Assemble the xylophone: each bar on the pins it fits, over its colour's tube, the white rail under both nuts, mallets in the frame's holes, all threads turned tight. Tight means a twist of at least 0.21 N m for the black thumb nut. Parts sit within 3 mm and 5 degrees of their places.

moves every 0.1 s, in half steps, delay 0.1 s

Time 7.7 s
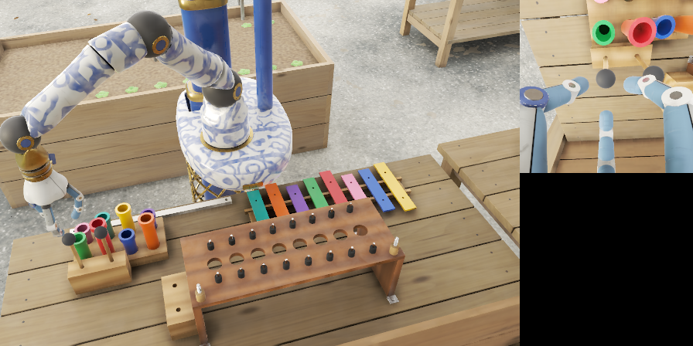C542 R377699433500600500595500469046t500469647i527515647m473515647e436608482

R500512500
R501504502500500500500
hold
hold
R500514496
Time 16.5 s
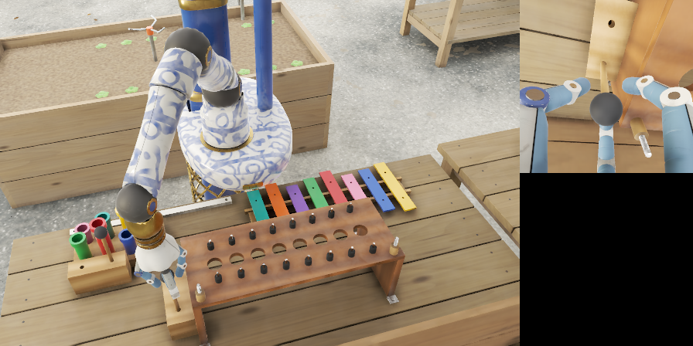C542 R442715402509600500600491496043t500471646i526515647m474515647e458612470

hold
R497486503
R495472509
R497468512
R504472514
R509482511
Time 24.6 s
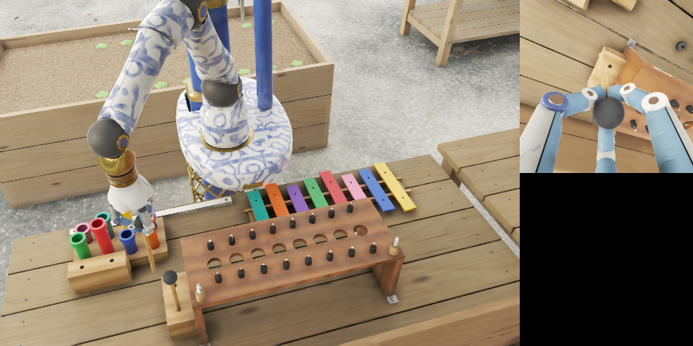C542 R430693422505600502597494522005t500490645i509505646m490505645e455597489

R526538489
R507526497
hold
hold
hold
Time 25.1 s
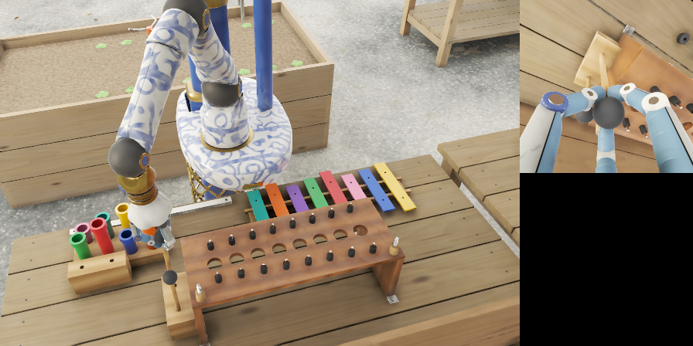C542 R438700418507600503596492527005t500490645i509505646m490505645e456600485

hold
R503506501
R507514501
R506520499
R502518499
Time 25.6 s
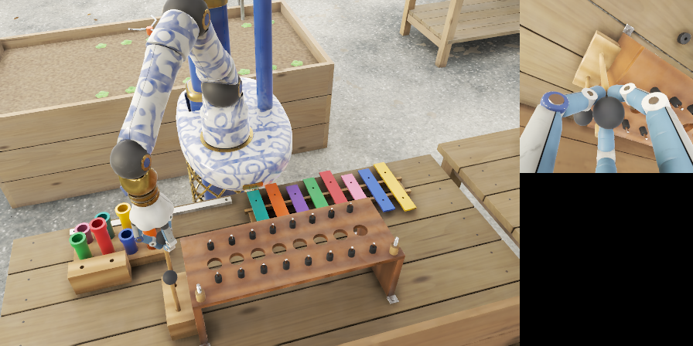C542 R439702418507600503596492527005t500490645i509505646m490505645e457600485

R500512500
hold
hold
hold
R498512501t500507497i488495494m512496494
R496526500499500498500t500504498i491497495m509498496e501508487
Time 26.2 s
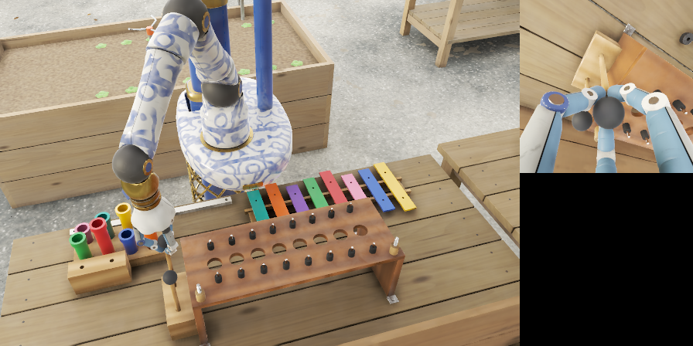C542 R439704418507600503596492527005t500490645i509505646m490505645e456601484

R496540500t500503499i493497497m507498497
R498544501499500498500t500502499i494498497m506499497
R501538502t500501500i495498498m505499498
R500526500t500501500i496498498
Ri496499498m504499499
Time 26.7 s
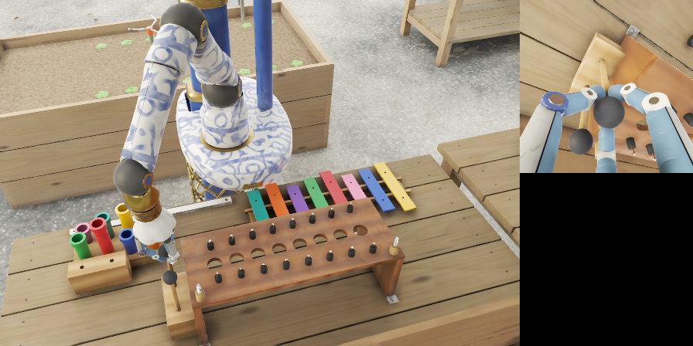C542 R438713418509600502596491527007t500490646i509506646m490506646e455604480

Rt500500499
Ri497499499m503499499
hold
Rt500501500
hold
R498502501t500501500i498499499
hold
Rm502499499
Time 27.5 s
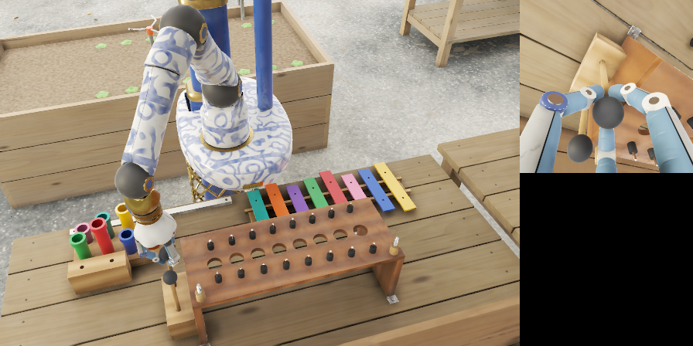C542 R438715418509600502596491527008t500488646i510506646m490506646e455604479

Ri499500500m501500500
Rt500499500i501500500m499500500
Rt500498500i501501500m499501500
Rt500497500i502501500m498501500
Rt500497500i502501500m497502500
Rt500494500i506503500m494503500
Rt500489500i510506500m490505500
Rt500486500i513507500m487507500
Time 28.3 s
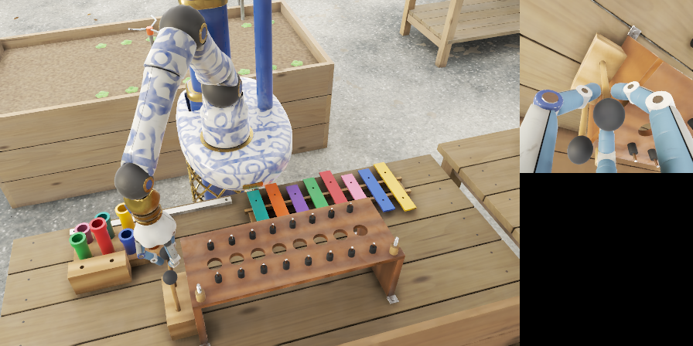C542 R438715418509600502596491527018t500483646i514508646m486509646e455604479

hold
hold
hold
hold
hold
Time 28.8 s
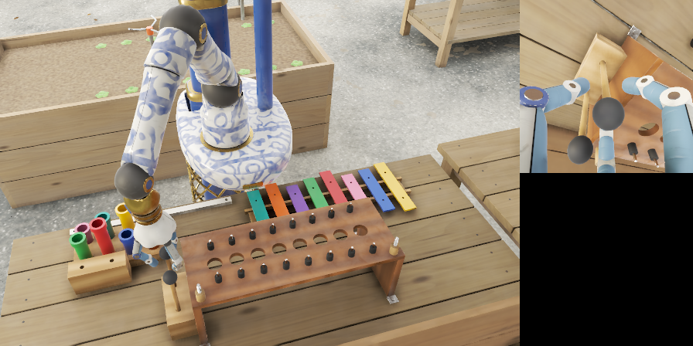C542 R438715418509600502596491527044t500470646i525515647m474515647e455604479

hold
R500478500
R500452500
R499428503
R495418504t500497500i503502500m497501500
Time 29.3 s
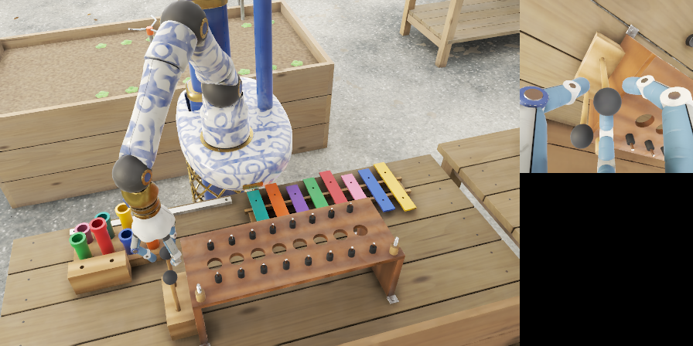C542 R438709419509600502596491527044t500470646i525515647m474515647e456602481

R480424513501502502500t500494500i506503500m495503500
R459442525500504504500i505503500
R434476543500506504500
R411510557500508504500
R401532563500510504500
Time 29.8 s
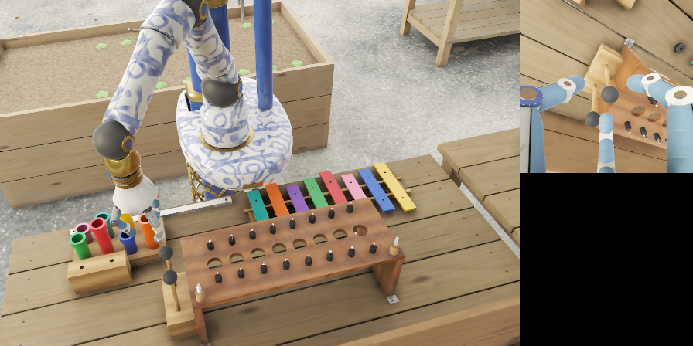C542 R428695425506600501597494524056t500464646i531518647m469518647e455597490

R399538564500510504500
R399538564500510504500
R399538564501510506500
R403538563501512506500
R410534557499510507500
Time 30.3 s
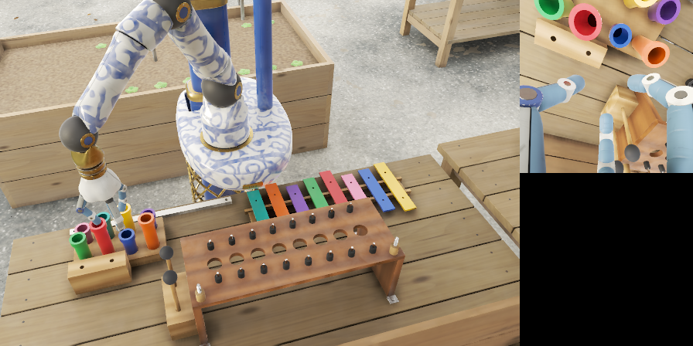C542 R401705442502600500599498515056t500464646i531518647m469518647e446597493

R428526545500508504500
R453518532
R476508515
hold
hold
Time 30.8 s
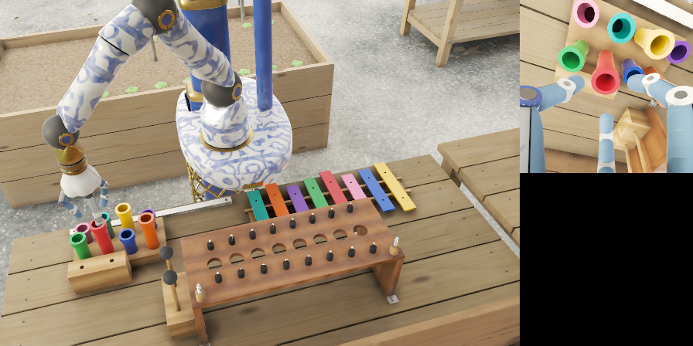C542 R387710451500600500599500510056t500464646i531518647m469518647e439600493

R502500499
R502502499
R502512499
R501524497500502500500e498510486
R501532497e496512482
R502534499t500502500i497499500m502499500
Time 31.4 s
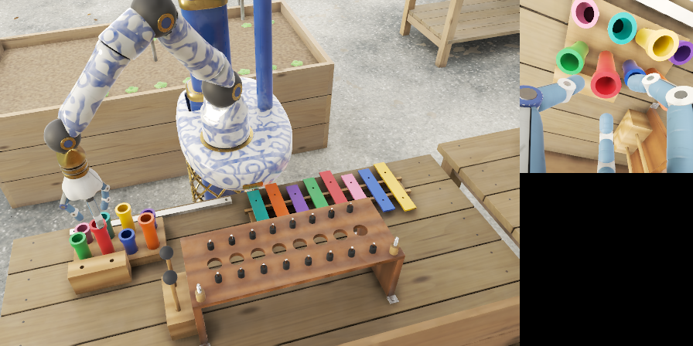C542 R387714451500600500600500510056t500464646i531518647m469518647e438601491

R500530500t500507500i493496500m507496500
R500524500t500508500
R500514500t500504499i494496498m506496498
Rt500500501i499499500m501499500
Rt500504500i497498500m504498500
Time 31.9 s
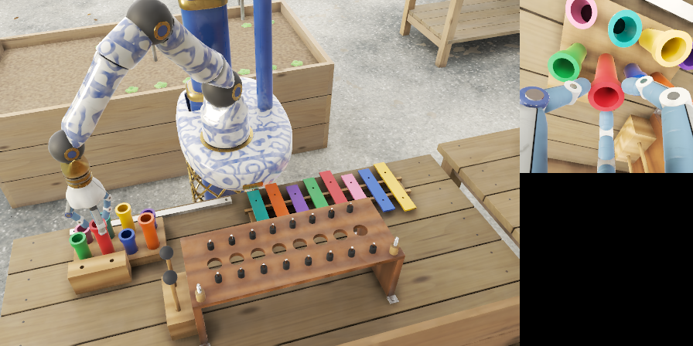C542 R387720451500600500600500509041t500471646i524514646m476514646e436604488

R502498499t500503501m503499501
Ri499500500m501500500
Rt500506498i491495497m508495497
R500496500t500512494i484491492m516490492
R500478500t500515493i480489490m519488490
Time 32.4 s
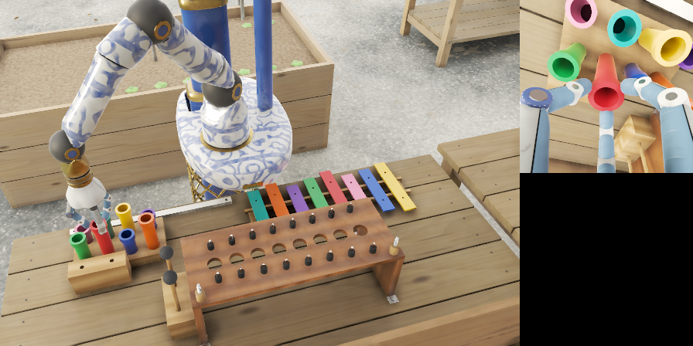C542 R388720451500600500600500509037t500473647i523513646m477513646e436603488

R500454500t500514494i482489491m518490491
R500430500t500515494i481489490m519489490
R500414500
R503406501i480489490m519489490
R507406501
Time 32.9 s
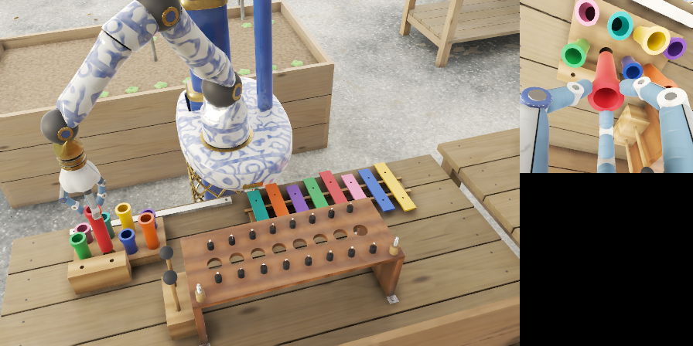C542 R388704450500600500600500509035t500474646i522512646m478513646e441599494

R525412498
R547418497
R576430495
R601444495
R616456495
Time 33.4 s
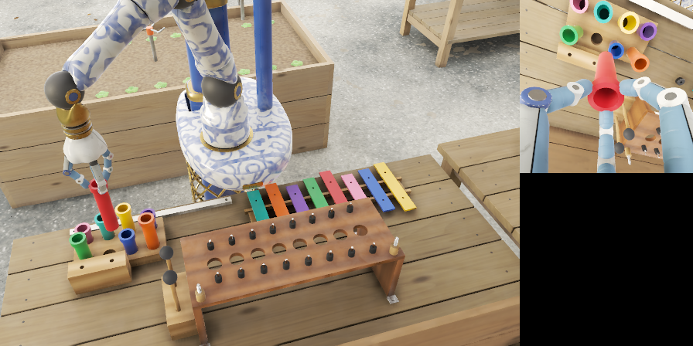C542 R400683450499600500600501509035t500474646i522512646m478513646e450591505

R622462494
R623466492
R623466492
R622466494
R624468493
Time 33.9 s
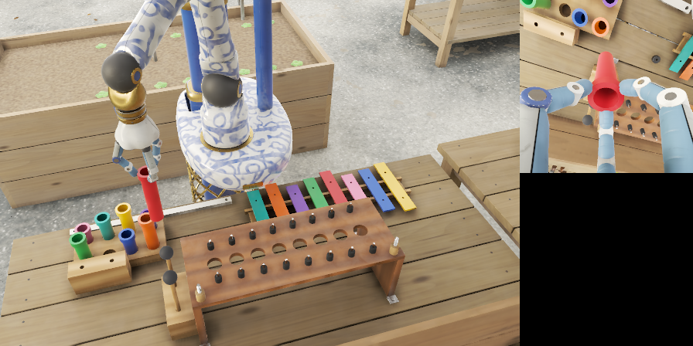C542 R431673448499600500600501509035t500474646i522512646m478513646e462587519

R626474493
R625482491
R625488491
R628492492
R628494494
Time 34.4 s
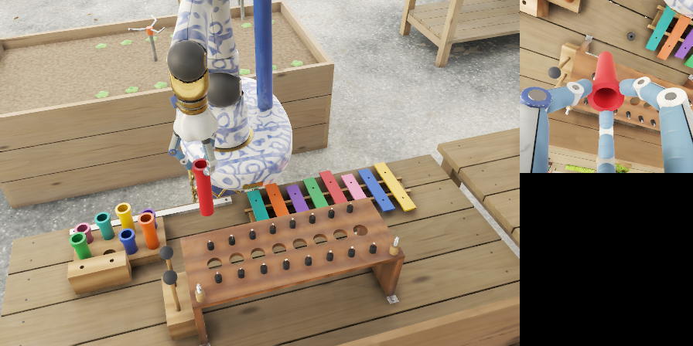C542 R464667446499600500600501509035t500474646i522512646m478513646e466586526

R628496492
R629496491
R629494491
R629494491
R628496492
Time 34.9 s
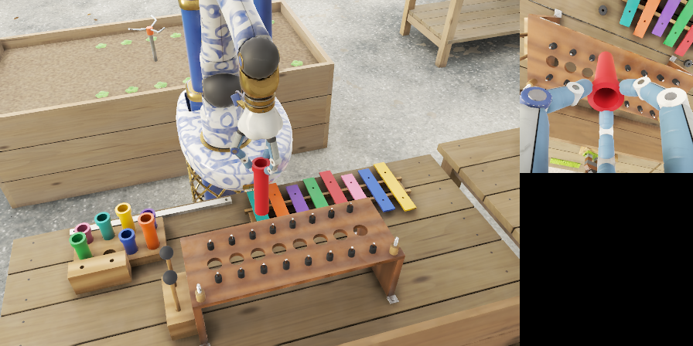C542 R497665444499600500600501509035t500474646i522512646m478513646e469586520

R629496491
R629496491
R629496491
R628496492
R626500493
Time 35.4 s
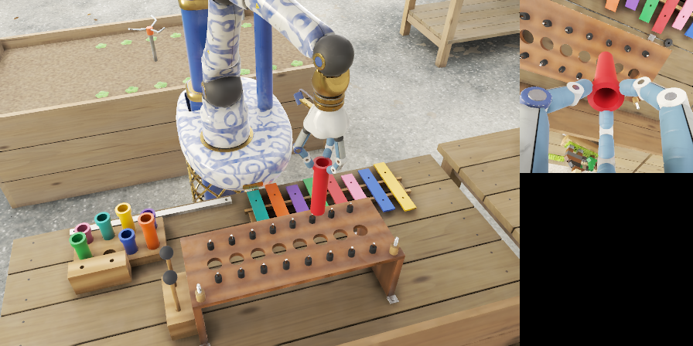C542 R530664442499600500600501509035t500474646i522512646m478513646e478590506

R618508494
R589536493
R557560495
R525564498
R508552499
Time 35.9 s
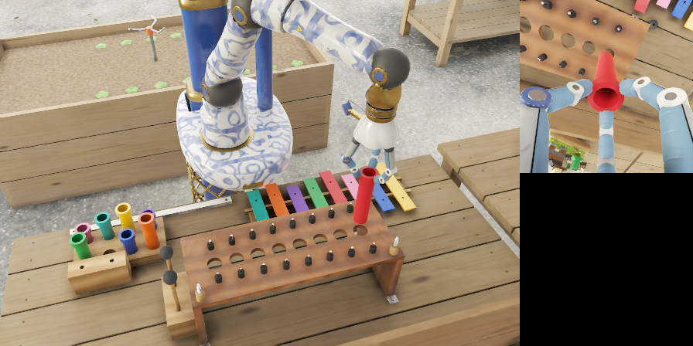C542 R553672441499600500600501509035t500474646i522512646m478513646e491599493

R500530500
hold
hold
hold
R500506500
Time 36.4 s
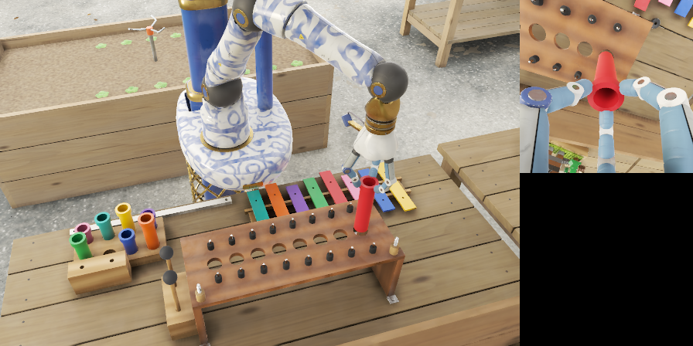C542 R554678441500600500600500509035t500474646i522512646m478513646e492599492

R501516502
R501524502
R498530501
R500552500
R500576500
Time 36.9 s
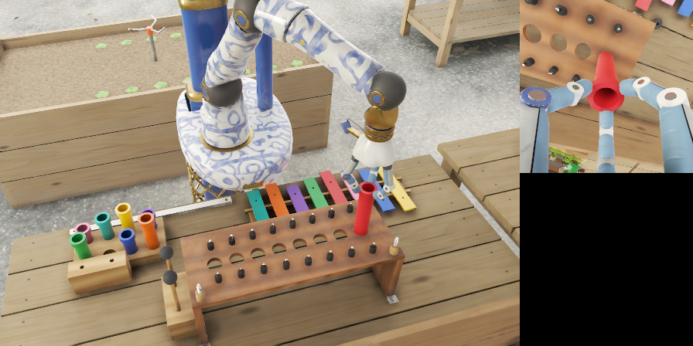C542 R554684441500600500600500509035t500474646i522512646m478513646e492600491

R500592500
R500596500
R500592500
R500582500
R500560500
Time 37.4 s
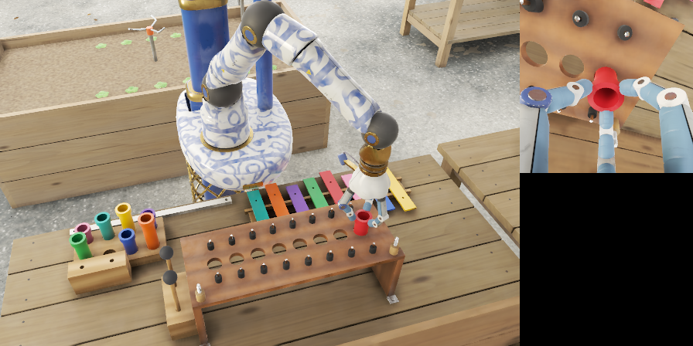C542 R554708441500600500600500509035t500474646i522512646m478513646e496605485

R498540501t500511496i485491493m514491493
R500518500t500504499i495497498m505497498
R500506500t500499500i501500500m499500500
Rt500499500i501501500m499501500
Rt500499500i501501500m499501500
Rt500498500i502501500m498501500
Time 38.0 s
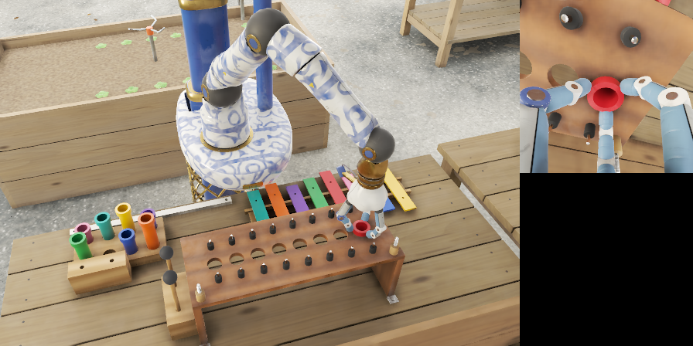C542 R554715441500600500600500509040t500471646i524514646m476514646e499609482

Rt500495500i505503500m496503500
Rt500495500m495503500
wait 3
Ri501501500
hold
hold
R500478500
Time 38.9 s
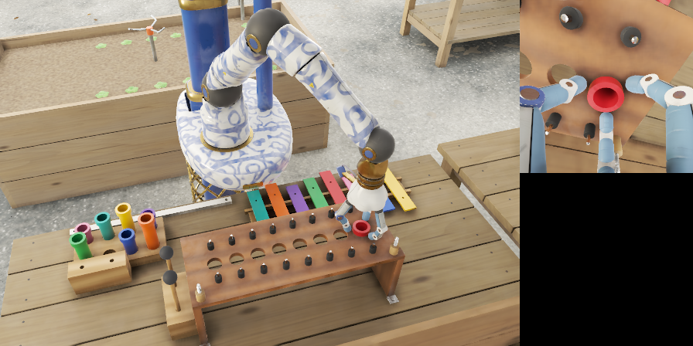C542 R554715441500600500600500509052t500466646i529517646m471517646e499609482

R498456501
R490434502
R478426501t500498500i502501500m498501500
R448438501
R416462502
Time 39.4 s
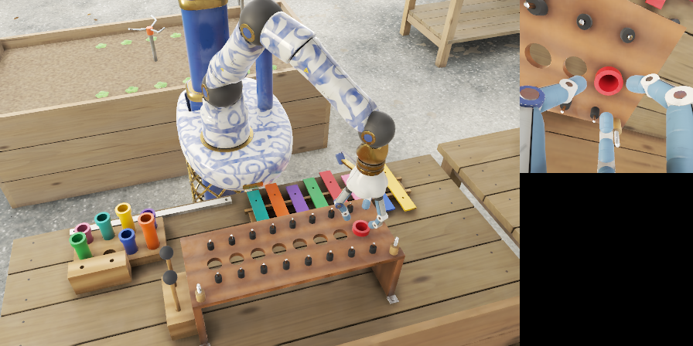C542 R552703441500600500600500509053t500466646i530517646m471517646e495604487

R392484504
R382500506
R379506508
R379506508
R379506508
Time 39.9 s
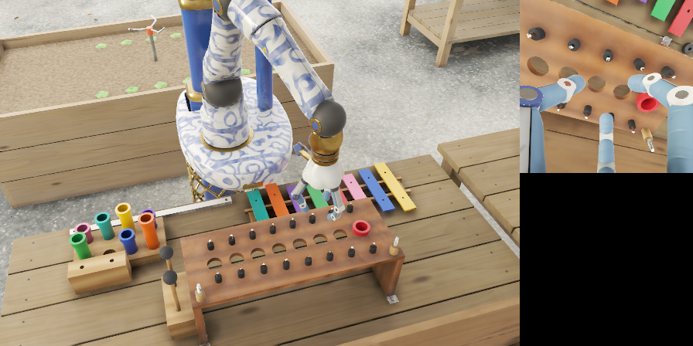C542 R525699442501600500600499509056t500464646i531518646m469518646e480594496

R380506510
R380506511
R379506514
R379506514
R379506514
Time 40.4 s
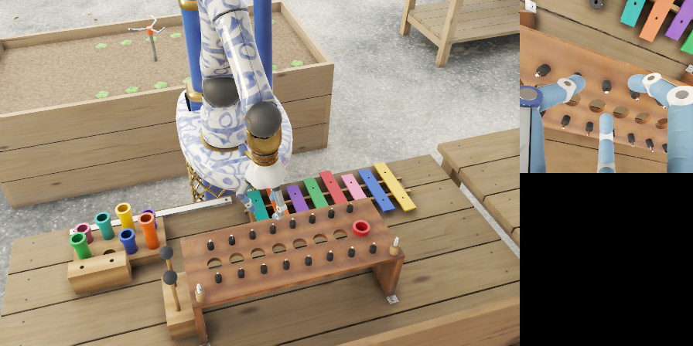C542 R493701445501600500600499509056t500464646i531518646m469518646e470589507

R380506516
R383506517
R395504516
R412504513
R435504511
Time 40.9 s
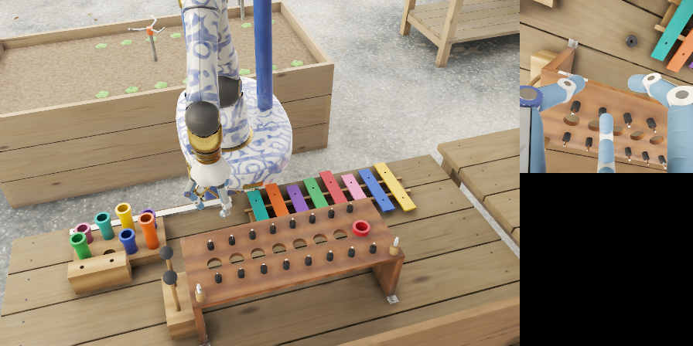C542 R463702449501600500600499509056t500464646i531518646m469518646e464588513

R451504508
R443508510
R422516512
R402526517
R393536521
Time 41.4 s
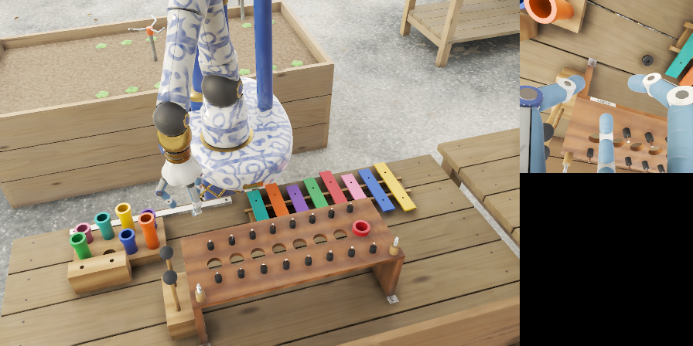C542 R445704452500600500600499510056t500464646i531518646m469518646e461588512

R392540524
R400540522
R424530516
R448520510
R474510505
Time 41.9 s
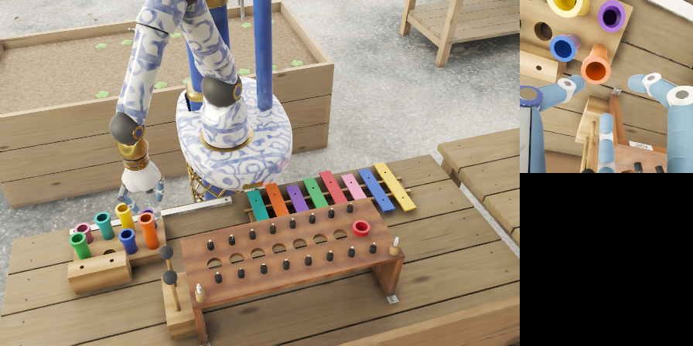C542 R420714458501600500600499509056t500464646i531518646m469518646e450591504

hold
hold
hold
hold
R500518500
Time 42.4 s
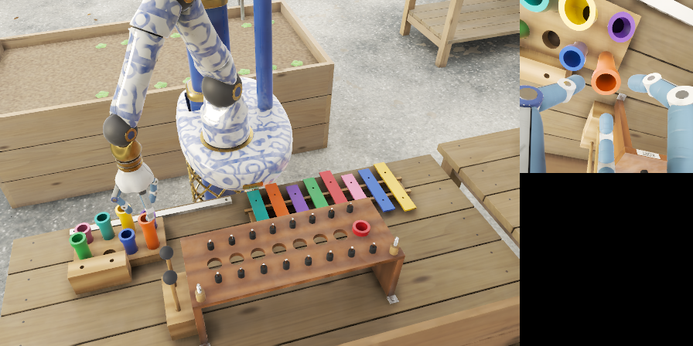C542 R416715458500600500600500509056t500464646i531518646m469518646e449592503

R500536500t500502500i498499500m501499500
R500542500t500508500i493496500m506496500
R500536500t500511500i490494500m509495500
R502522499t500503499i495497499m505497499
Rt500501500i500500501m500500501
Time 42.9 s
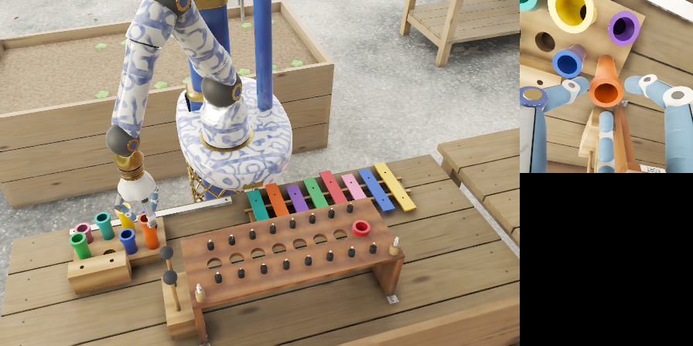C542 R416723458500600500600500509044t500471646i526515646m473515646e445595498

Rt500501500i499500500m501500500
Rt500509498i490495497m509495497
Rt500515495i482489492m518490492
Rt500517493i479487489m521488490
R500494500
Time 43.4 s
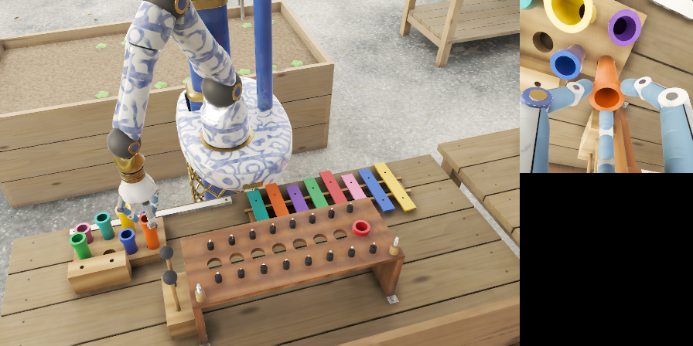C542 R416724458500600500600500509036t500475646i522513646m477513646e445595497

R500478500m519489491
R500456500
R504432500i480489490
R513416499
R531412495
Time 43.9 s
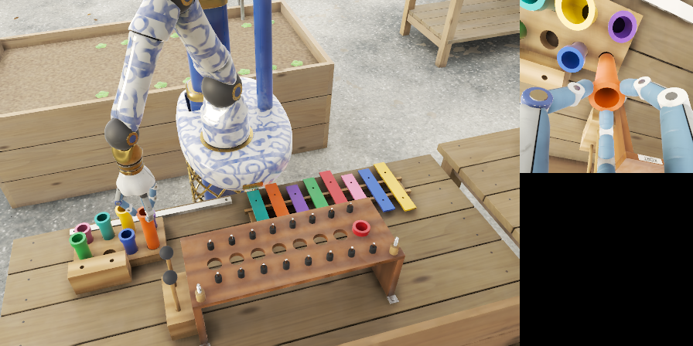C542 R417715458500600500600500509035t500475646i522513646m478513645e449592503

R551412491
R572416486
R589422483
R597426481
R599426481
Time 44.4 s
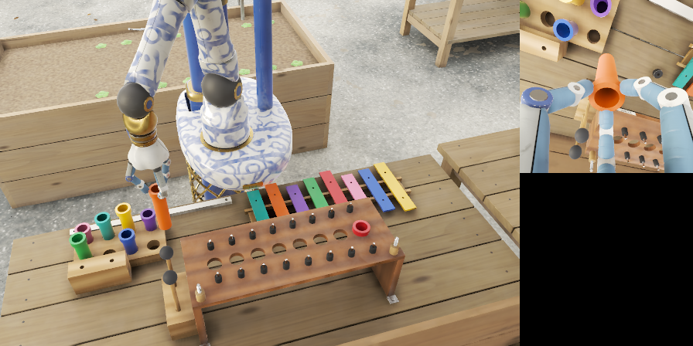C542 R431693456499600500600501509035t500475646i522513646m478513645e461587518

R599426481
R599430481
R601442482
R599458481
R577476486
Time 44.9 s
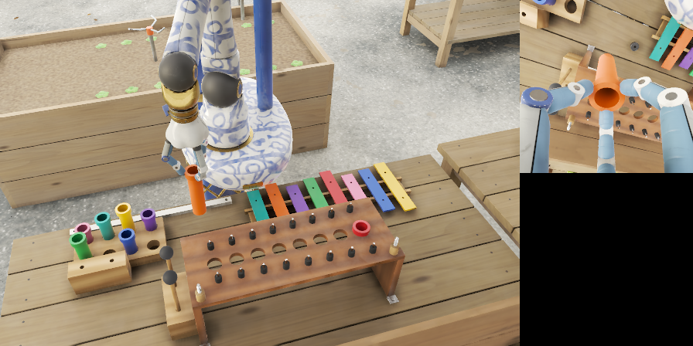C542 R457675451499600500600501509035t500475646i522513646m478513645e467586528

R556490488
R555496491
R565496489
R579496487
R585496484
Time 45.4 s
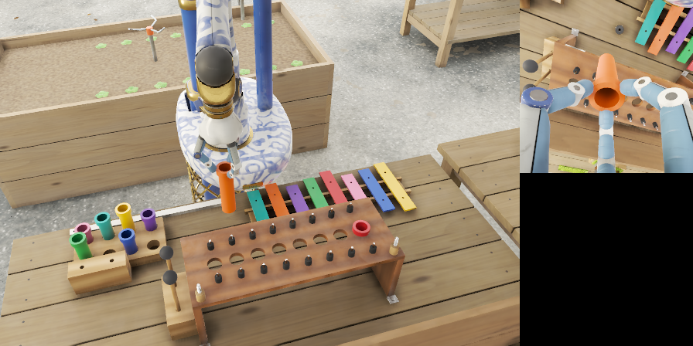C542 R475671448499600500600501509035t500475646i522513646m478513645e468586526

R569496487
R551496493
R558496492
R578494488
R602494483499498498500
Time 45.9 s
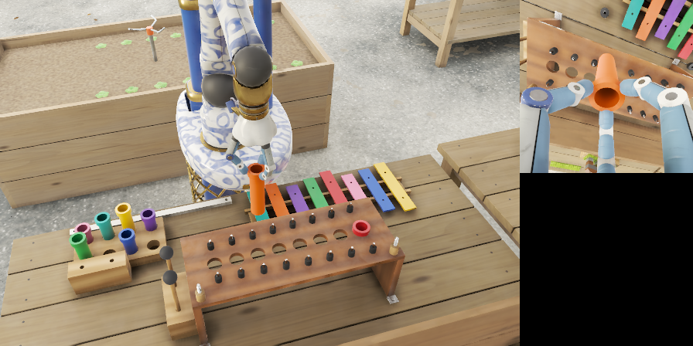C542 R493670445500600500600500509035t500475646i522513646m478513645e469586519

R615492484
R622492483
R622492483
R620498484
R609508485
